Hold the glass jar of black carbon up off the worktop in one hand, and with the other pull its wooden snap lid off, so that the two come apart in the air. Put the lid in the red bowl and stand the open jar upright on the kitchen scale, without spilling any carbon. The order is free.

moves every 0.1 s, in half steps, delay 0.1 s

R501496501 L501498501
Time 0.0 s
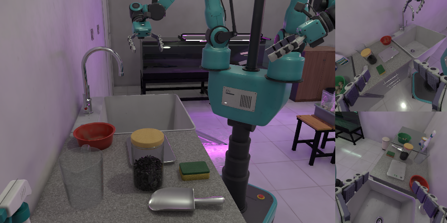C522 R478546546527564428406501465116e545448599 L581535460423560522528501596116e637446536

R501498484500498500500 L490506496501498501500
R502498458500496500500 L473520488500496503500
R502500419500494500500 L447540477502492507500
R501500385501492501500 L425560465503488508500
R502500361501490501500 L408574457502484510500
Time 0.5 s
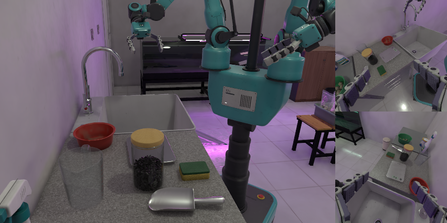C522 R478546539529564429407501463116e544448598 L576539458421558520525501597116e636447532

R503500349501488501500 L398580453503482511500
R503500346501488501500 L395582454502482513500
R501500344499488501500 L394582455502482513500
R501500344499488501500 L394584455500482511500
R503498343499488501500 L393584454500480511500
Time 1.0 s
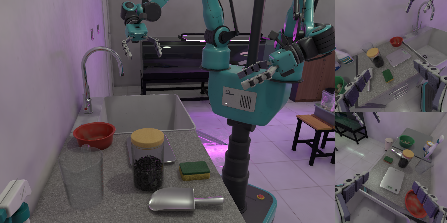C522 R478547510534565433410501455116e537451589 L556555449415551512514500599116e629453513

R503498343499488501500 L393584454500480511500
R503500343499488501500 L393584454500480511500
R501500344499488501500 L393584454500482511500
R500500346500488503500 L393584454500482511500
R502498361500490503500 L393584454500482511500
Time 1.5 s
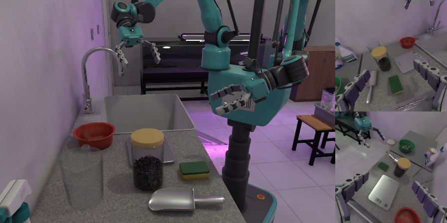C522 R478547476540566437415501447116e528459573 L533574438410544501501500600116e613470492

R502498387499492501500 L394584452499482513500
R503498424 L395582454499482513500
L397580455499482513500
R501496484 L410570462499484510500
L426558468499486507500
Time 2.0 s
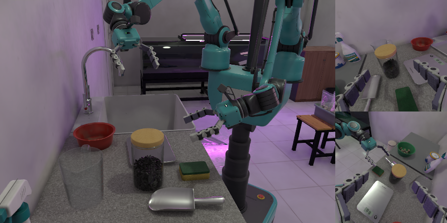C522 R478548461542566438417500444116e524465565 L512590429407536490490500599116e599490482

R501496501500500500500 L451538479499490504500
L473520488
hold
hold
R501496501
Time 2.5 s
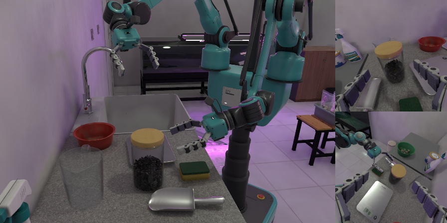C522 R478548461542566438417500444116e524465564 L506595426407534486485500599116e594496481

hold
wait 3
R503494503 L504492501
hold
R503494503
hold
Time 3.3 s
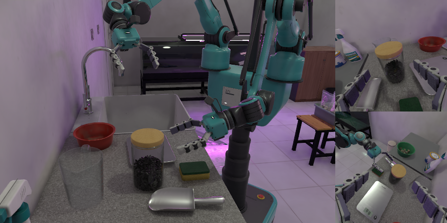C522 R478547461542566438417500444116e524465565 L506595426407535486485500599116e594496481

hold
L480514498
L457532496
L430550492
L419560490
R501496501 L416558490
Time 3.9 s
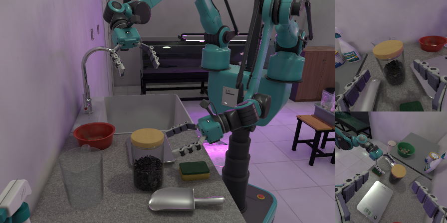C522 R478547461542566438417500444116e524465565 L501599425407534486485500599116e591500480

L422550490
L430540492
L443530493
L462518497
hold
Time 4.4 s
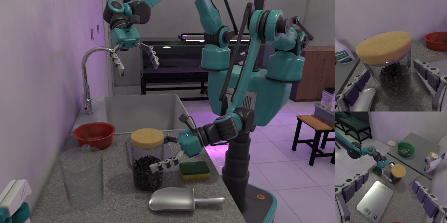C522 R478547461542566438417500444116e525465565 L485609423407534486485500599116e584513481

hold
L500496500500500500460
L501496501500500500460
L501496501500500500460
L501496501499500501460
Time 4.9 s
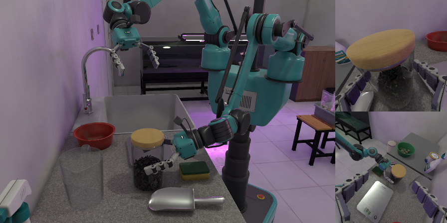C522 R478547461542566438417500444116e524465565 L483611423407535486485500599099e583515481

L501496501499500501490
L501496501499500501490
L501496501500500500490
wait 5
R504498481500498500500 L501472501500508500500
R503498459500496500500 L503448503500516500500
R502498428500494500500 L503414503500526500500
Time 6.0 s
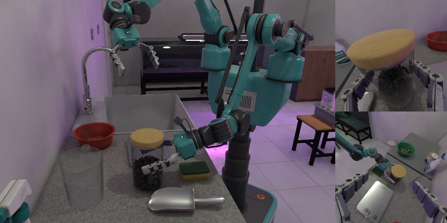C522 R478547460543566438417500444116e524465564 L483610423407534487486500599099e583515481

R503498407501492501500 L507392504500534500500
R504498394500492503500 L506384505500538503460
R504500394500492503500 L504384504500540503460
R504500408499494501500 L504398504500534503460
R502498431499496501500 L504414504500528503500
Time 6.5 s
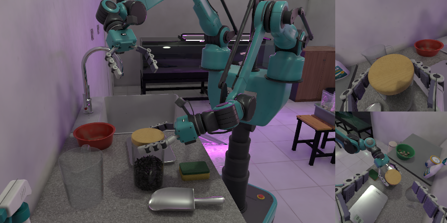C522 R478548443545567441421500439116e520474554 L483592424407535507507500600100e588505481

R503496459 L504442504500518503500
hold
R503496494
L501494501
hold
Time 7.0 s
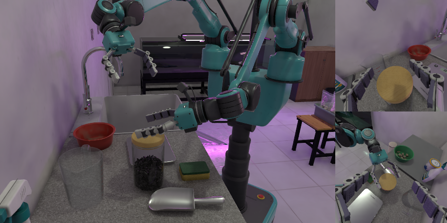C522 R478548434546567442422500438116e519480549 L483581424408534519520500598099e590501481

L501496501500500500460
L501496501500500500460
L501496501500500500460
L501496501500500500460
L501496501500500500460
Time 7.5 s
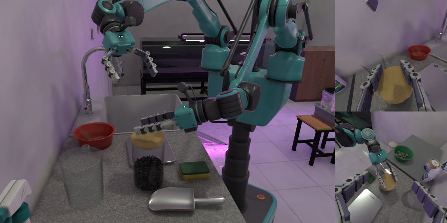C522 R478548434546567442422500438116e519480549 L483581424408534519520500598043e590501481

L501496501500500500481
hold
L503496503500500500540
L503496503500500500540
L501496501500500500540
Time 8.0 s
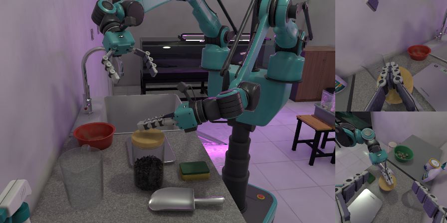C522 R478548434546567442422500438116e519480549 L483581424408534519520500598004e590501481

L501498501500500500540
L501498501500500500540
L501498501500500500540
L501496501500500500540
L501496501500500500527
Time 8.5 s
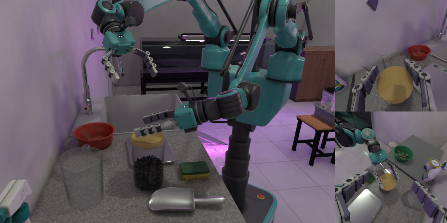C522 R478548434546567442422500438116e519480549 L483582424408534519520500598089e590501481

hold
hold
hold
hold
L501498501499492501500
L501500501499484501500
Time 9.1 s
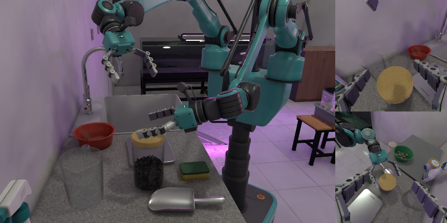C522 R478548434546567442422500438116e519480549 L483582424408534518519500598116e590501481

L500502500500476500500
L501502499500472500500
L501504499500470500500
L501506499500470500500
L501510499500470500500
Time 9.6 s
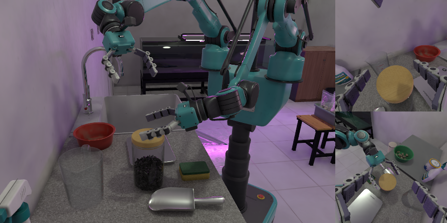C522 R478548434546567442422500438116e519480549 L483583423406534503504500600116e590497483

L501516499500470500500
L501534499500474500500
L500554500500482500500
L501574499
L503584500499494499500
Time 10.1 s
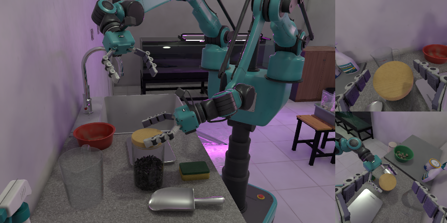C522 R478548434546567442422500438116e519480549 L483591423407534487486500599116e586499485

L503590500
L501590501
L503582503
L503568503
L503544503
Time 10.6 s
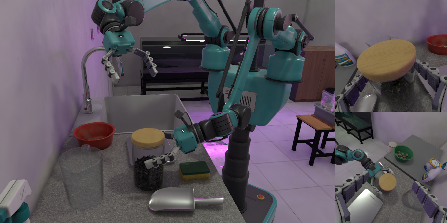C522 R478548434546567442422500438116e519480549 L483607423407534485485500599116e583511482

L501522501
hold
L501500501501500499460
L501496501500500500460
L501496501500500500460
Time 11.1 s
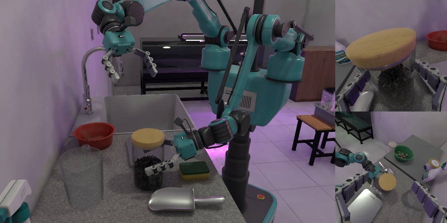C522 R478548434546567442422500438116e519480549 L483611423407534486485500599116e583516481

hold
L501496501500500500460
L501496501500500500490
L501496501500500500490
L501496501500500500490
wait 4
R503498503 L501472501500508500500
R504500501 L502448504500518500500
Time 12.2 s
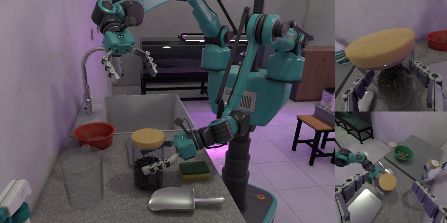C522 R478548434546567442422500438116e519480549 L483611423407534486485500599098e583516481

L502416504500528500500
L504392507500534500500
L506380505501538501500
L504378507501538501500
L503392506500534503500
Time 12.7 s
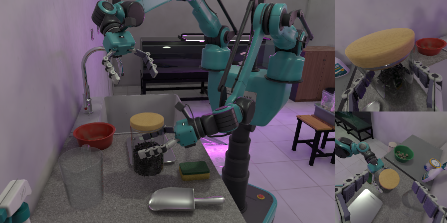C522 R478548434546567442422500438116e519480549 L483595424406535505505500600098e587507481

L504412504500528503500
L502442504
L503466503
L503484503
hold
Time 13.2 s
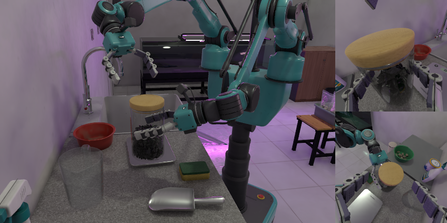C522 R478548434546567442422500438116e519480549 L483583424408534519520500598098e590502481

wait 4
R502494504
hold
hold
R513510493
R522526477
R533544462
R537550455
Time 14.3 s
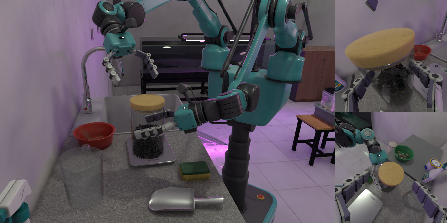C522 R479550433546567442422500438116e519481548 L483582424408534518520500598098e590501481

R537550458
R534544461
R532538467
R527532471
R521522481
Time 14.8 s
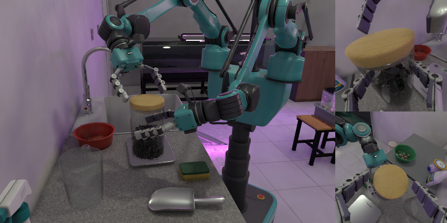C522 R486560424546567442422500438116e520486542 L483582424408534518520500598098e590501481

R511510491
hold
R503496503500500500460
R503496503500500500460
R503496503500500500460
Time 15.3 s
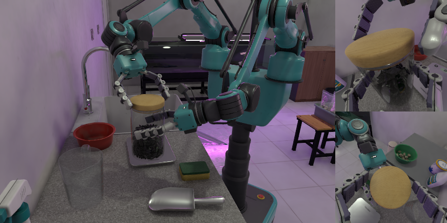C522 R488563421546567442422500438116e520488540 L483582424408534518520500598098e590501481

hold
R503496503500500500460
R503496503500498500490
R503496503500498500490
R503496503500500500490
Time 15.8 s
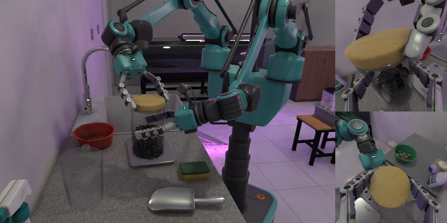C522 R488563421546567442422500438097e520488540 L483583424408534518519500598098e590501481

hold
L501492501499502499500
hold
hold
hold
hold
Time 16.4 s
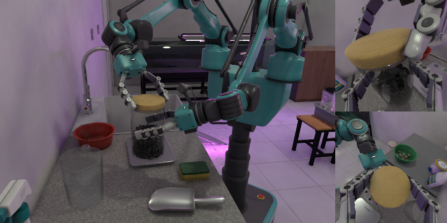C522 R488563421546567441421499438097e520488541 L483582424408534518520500598098e590501481

hold
R503488503
R503478503
R504468504
R504458504
R504442504
R503430503
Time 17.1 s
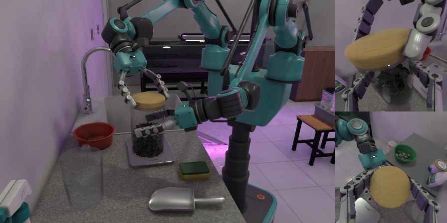C522 R488560421545568442421499438098e521487541 L483580424408534518519500598098e591500481

R502434504 L500510503
hold
R500486503
hold
hold
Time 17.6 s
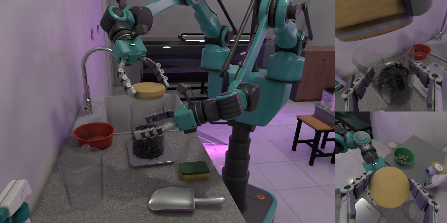C522 R488552421546567442422500438097e522485542 L483583424408534519520500598097e590502481

hold
R484496523501506501500 L501500528500502500500
R463494545506512503500 L500510558500506500500
R434494575509522505500 L499520598500510500500
R414496597512528508500 L497528626500512500500
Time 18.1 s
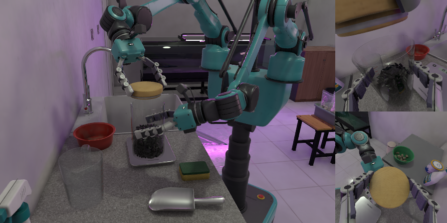C522 R485552425543568441419500441097e522483544 L483584428408534520521500598097e590501481

R404508610513532510500 L496532644500516500500
R399520613516536509500 L497536651500516500500
R403540609517536508500 L497536651500518500500
R407560605519538507500 L497536646500516500500
R414578597519536507500 L498530625501514499500
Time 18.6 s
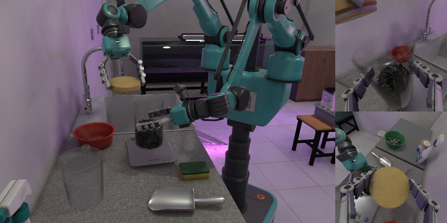C522 R466556445526575440408500460097e521474554 L482591456410534528530500595097e584498487

R418590593519536507500 L499522598500512497500
R422598589519536507500 L502510562
R423602587517536505500
R426602587518536504500 L505498513500502500500
R426602587518536504500
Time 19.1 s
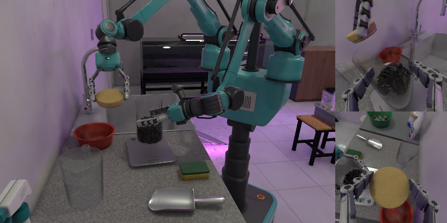C522 R448577464508583445401500486097e514476559 L481596471413535534536500593097e580498492

R426602587520536502500
R426602584518534501500 L503494500
R427602586518534501500
R432598581517532500500
R441582571514528500500
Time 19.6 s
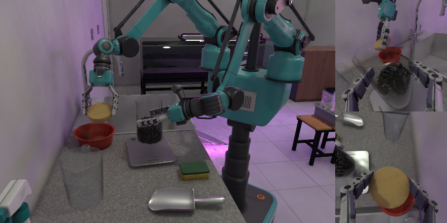C522 R434596479497588454400500507097e508482559 L481596471413535534536500593097e580498491

R456562555511522500500
R473536535508514500500
R489516517506508500500
hold
hold
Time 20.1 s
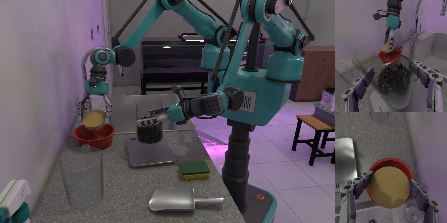C522 R427607488492591460402500520097e502489559 L481596471413535534536500593097e580498491

hold
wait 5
R501516499
R499538499
R499562499
R499572499
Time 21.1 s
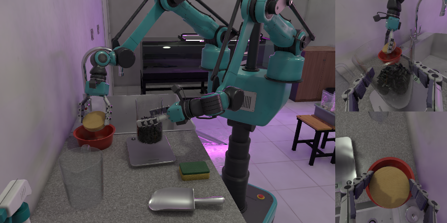C522 R426610488492591460402500520097e500493558 L481596471413535534536500593097e580498491

R500572500
R501564501
R501550501
R504536501
R503520500
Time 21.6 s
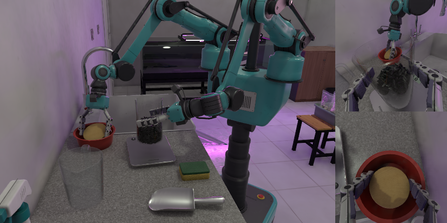C522 R426623487492591460402500520097e497501556 L481596471413535534536500593097e580498491

R504508501
hold
hold
hold
hold
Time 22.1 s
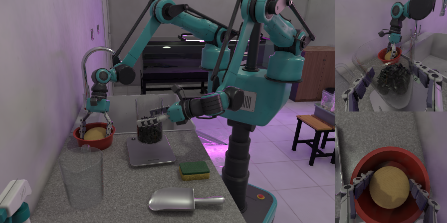C522 R426626488492591460402500520097e496504556 L481596471413535534536500593097e580498491

hold
R503494500
hold
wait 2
R504496501500500500510
R503496503500500500508
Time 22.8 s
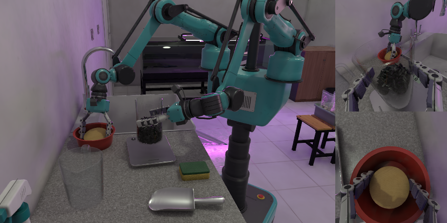C522 R426626487492591460402500520097e496504556 L481596471413535534536500593097e580498491

hold
hold
R504494501
R504478507
R506458517
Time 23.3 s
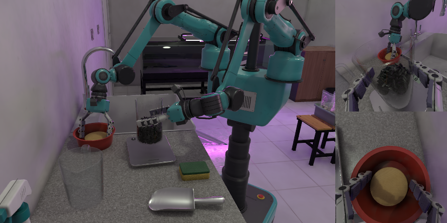C522 R426626488492591460402500520105e496503556 L481596471413535534536500593097e580498491

R508436527
R509422534499500501511
R511412535492500503500
R509408534483500503500
R508408532473500505500
